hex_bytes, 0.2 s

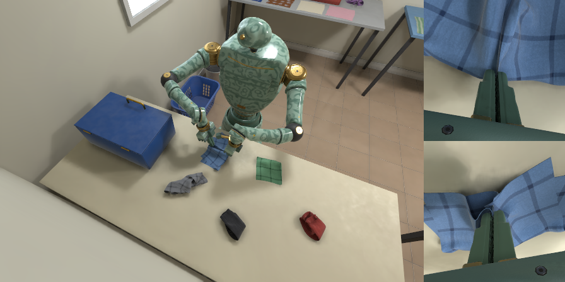R 12 913 600, 34 92 -20, 50 1 86, 2. L 106 915 541, -13 99 8, 50 -1 87, 2. Base. Camera 960, 1 83 56, 100 -1 0

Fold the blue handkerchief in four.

7F78348898027FD829F917AE80587A7F9802820F8F800800800
